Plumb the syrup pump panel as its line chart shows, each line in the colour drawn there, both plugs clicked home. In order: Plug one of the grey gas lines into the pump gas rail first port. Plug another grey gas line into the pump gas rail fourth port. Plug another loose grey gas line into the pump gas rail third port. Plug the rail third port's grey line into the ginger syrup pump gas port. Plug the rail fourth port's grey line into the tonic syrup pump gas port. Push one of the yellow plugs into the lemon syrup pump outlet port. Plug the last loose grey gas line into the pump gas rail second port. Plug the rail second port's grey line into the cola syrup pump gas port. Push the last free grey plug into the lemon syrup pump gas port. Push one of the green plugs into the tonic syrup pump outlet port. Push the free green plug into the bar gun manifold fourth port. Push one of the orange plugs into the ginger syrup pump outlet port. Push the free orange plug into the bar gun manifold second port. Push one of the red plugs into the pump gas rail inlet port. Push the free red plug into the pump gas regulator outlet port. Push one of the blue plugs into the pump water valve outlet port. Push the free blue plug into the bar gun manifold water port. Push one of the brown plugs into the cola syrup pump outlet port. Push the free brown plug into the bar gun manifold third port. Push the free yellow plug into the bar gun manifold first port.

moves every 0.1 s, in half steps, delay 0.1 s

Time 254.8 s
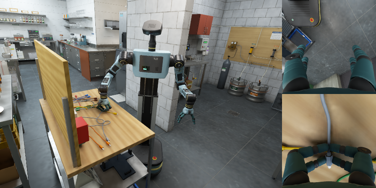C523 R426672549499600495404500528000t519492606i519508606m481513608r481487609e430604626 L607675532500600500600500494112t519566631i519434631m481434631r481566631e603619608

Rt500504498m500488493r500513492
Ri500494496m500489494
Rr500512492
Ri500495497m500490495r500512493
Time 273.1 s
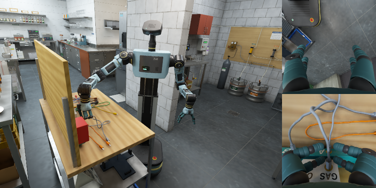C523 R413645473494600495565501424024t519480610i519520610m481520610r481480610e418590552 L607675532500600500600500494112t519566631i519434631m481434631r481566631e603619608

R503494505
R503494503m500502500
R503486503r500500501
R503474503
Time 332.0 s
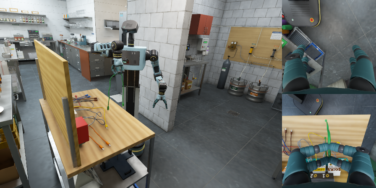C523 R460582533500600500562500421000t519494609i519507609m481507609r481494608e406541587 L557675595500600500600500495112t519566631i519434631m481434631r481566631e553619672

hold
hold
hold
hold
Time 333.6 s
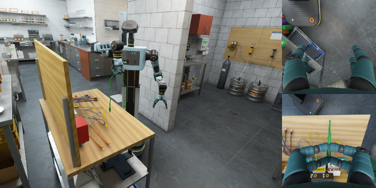C523 R460582533500600500562500421000t519494609i519507609m481507609r481494608e406541587 L557675595500600500600500495112t519566631i519434631m481434631r481566631e553619672

hold
hold
hold
hold
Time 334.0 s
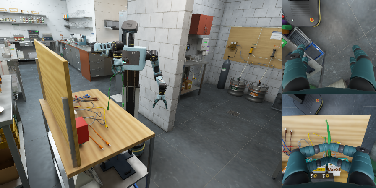C523 R460582533500600500562500421000t519494609i519507609m481507609r481494608e406541587 L557675595500600500600500495112t519566631i519434631m481434631r481566631e553619672

hold
hold
hold
hold
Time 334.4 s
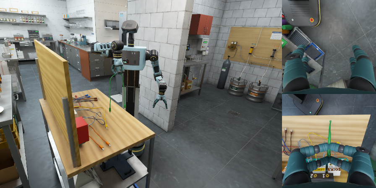C523 R460582533500600500562500421000t519494609i519507609m481507609r481494608e406541587 L557675595500600500600500495112t519566631i519434631m481434631r481566631e553619672

hold
hold
hold
hold
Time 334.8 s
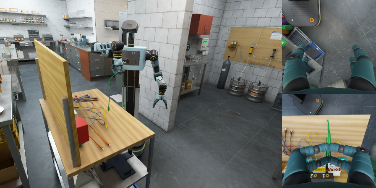C523 R460582533500600500562500421000t519494609i519507609m481507609r481494608e406541587 L557675595500600500600500495112t519566631i519434631m481434631r481566631e553619672

hold
hold
hold
hold
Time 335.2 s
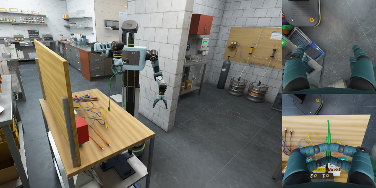C523 R460582533500600500562500421000t519494609i519507609m481507609r481494608e406541587 L557675595500600500600500495112t519566631i519434631m481434631r481566631e553619672

hold
hold
hold
hold
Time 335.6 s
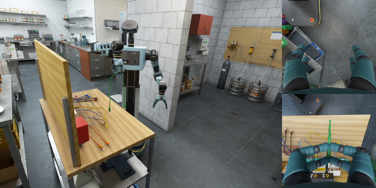C523 R460582533500600500562500421000t519494609i519507609m481507609r481494608e406541587 L557675595500600500600500495112t519566631i519434631m481434631r481566631e553619672

hold
hold
hold
hold
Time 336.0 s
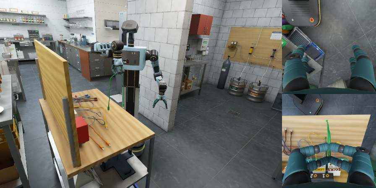C523 R460582533500600500562500421000t519494609i519507609m481507609r481494608e406541587 L557675595500600500600500495112t519566631i519434631m481434631r481566631e553619672

hold
hold
hold
hold
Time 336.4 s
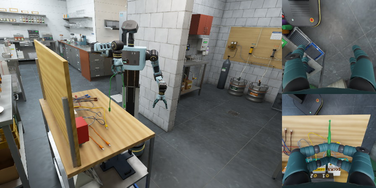C523 R460582533500600500562500421000t519494609i519507609m481507609r481494608e406541587 L557675595500600500600500495112t519566631i519434631m481434631r481566631e553619672

hold
hold
hold
hold
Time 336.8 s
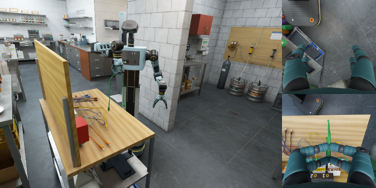C523 R460582533500600500562500421000t519494609i519507609m481507609r481494608e406541587 L557675595500600500600500495112t519566631i519434631m481434631r481566631e553619672

hold
hold
hold
hold
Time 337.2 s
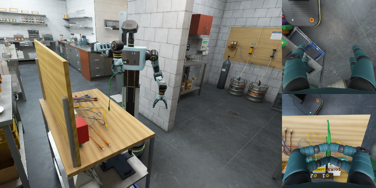C523 R460582533500600500562500421000t519494609i519507609m481507609r481494608e406541587 L557675595500600500600500495112t519566631i519434631m481434631r481566631e553619672

hold
hold
hold
hold
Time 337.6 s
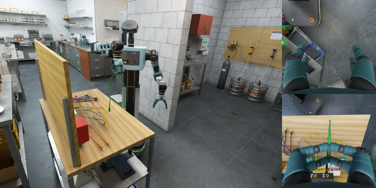C523 R460582533500600500562500421000t519494609i519507609m481507609r481494608e406541587 L557675595500600500600500495112t519566631i519434631m481434631r481566631e553619672

R505510503
R513524507
R520552519
R517572533
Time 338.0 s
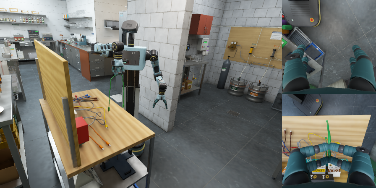C523 R461585534500600500562500421000t519494609i519507609m481507609r481494608e407542586 L557675595500600500600500495112t519566631i519434631m481434631r481566631e553619672

R498580549e456530502
R475576562e434528509
R456568572e417522519
R444562579
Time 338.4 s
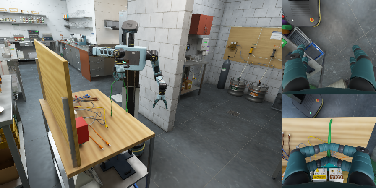C523 R461597541500600499562500421000t519494609i519507609m481507609r481494608e401546587 L557675595500600500600500495112t519566631i519434631m481434631r481566631e553619672

R441556582
R441552584
R441550582
R441552582
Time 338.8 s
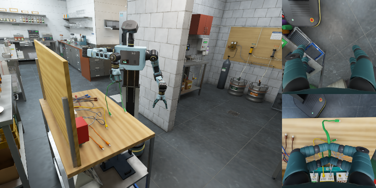C523 R451607554500600499562499421000t519494608i519507609m481507609r481494608e386550591 L557675595500600500600500495112t519566631i519434631m481434631r481566631e553619672

R441554582
R441556581
R442560579e439520549
R444562577
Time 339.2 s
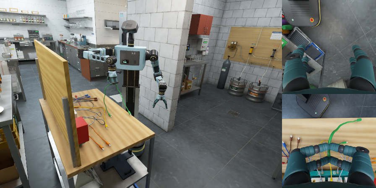C523 R443615566500600499562499421000t519494608i519507609m481507609r481494608e374554599 L557675595500600500600500495112t519566631i519434631m481434631r481566631e553619672

R446564578
R449564576
R450568572
R452572571
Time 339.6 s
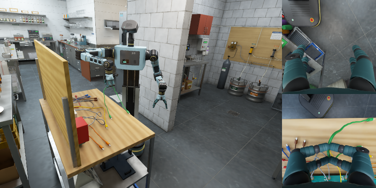C523 R433627579500600499562499421000t519494608i519507609m481507609r481494608e364558607 L557675595500600500600500495112t519566631i519434631m481434631r481566631e553619671

R455578565
R458582564
R461586559
R462588555
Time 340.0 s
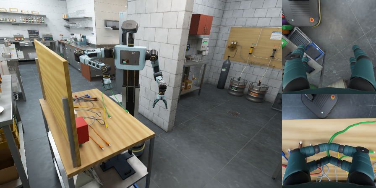C523 R425640590500600500562499421000t519494608i519507609m481507609r481494608e358563617 L557675595500600500600500495112t519566631i519434631m481434631r481566631e553619671

R465592551e486524532
R470592546
R477584538
R483572527
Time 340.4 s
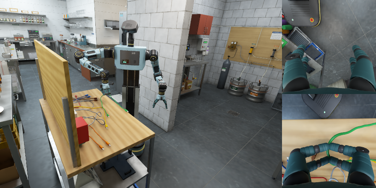C523 R420654597500600500562500421000t519494608i519507609m481507609r481494608e355568622 L557675595500600500600500495112t519566631i519434631m481434631r481566631e553619671

R489556518
R495542513i500480478
R498526510
hold
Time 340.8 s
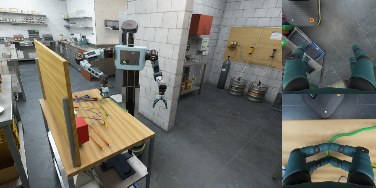C523 R418665601500600500562500421000t519494608i519507609m481507609r481494608e355572623 L557675595500600500600500495112t519566631i519434631m481434631r481566631e553619671

hold
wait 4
R502498500
hold
hold
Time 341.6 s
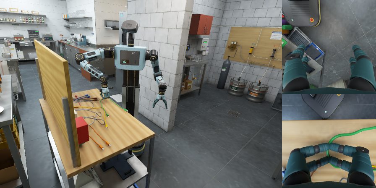C523 R418666601500600500562500421000t519494608i519507609m481507609r481494608e356572623 L557675595500600500600500495112t519566631i519434631m481434631r481566631e553619671

hold
R505484495
R510466486
R515436473
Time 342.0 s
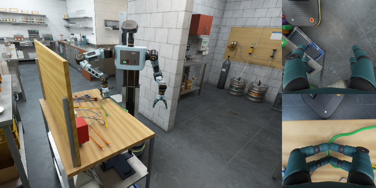C523 R418665600500600500562500421000t519494608i519507609m481507609r481494608e356572623 L557675595500600500600500495112t519566631i519434631m481434631r481566631e553619671

R522412462
R528396453e506462477
R532392446500498500500e514462466
R537394441500496500500e518460459
